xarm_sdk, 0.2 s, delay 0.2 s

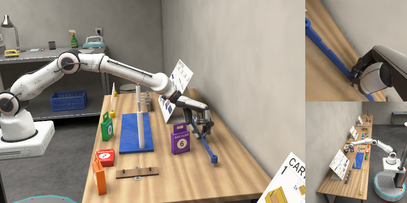R 916 -196 36, 11 -36 -93, 99 3 10, 0, tips 21 57 176, 33 78 178, 7 78 177, -14 57 89, -30 57 80. Base. Camera 607 -1439 616, 8 95 -31, 99 -10 -5
arm.set_servo_cartesian([916.2, -195.9, 36.4, 173.6, 21.4, 89.5])
arm.set_gripper_position(0)
arm.move_thumb(21.0, 56.7, 176.1)
arm.move_index(33.2, 77.6, 177.8)
arm.move_middle(7.1, 77.6, 177.0)
arm.move_ring(-13.8, 57.2, 88.8)
arm.move_little(-29.8, 56.6, 79.9)
base.move(0.0, 0.0, 0.0)

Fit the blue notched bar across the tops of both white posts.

arm.set_servo_cartesian([888.2, -200.3, 124.6, 173.7, 21.3, 90.2])
arm.move_thumb(25.8, 92.6, 159.9)
arm.move_index(29.6, 60.2, 170.7)
arm.move_middle(7.0, 61.2, 168.6)
arm.move_ring(-13.7, 58.2, 83.5)
arm.move_little(-29.7, 58.0, 75.8)
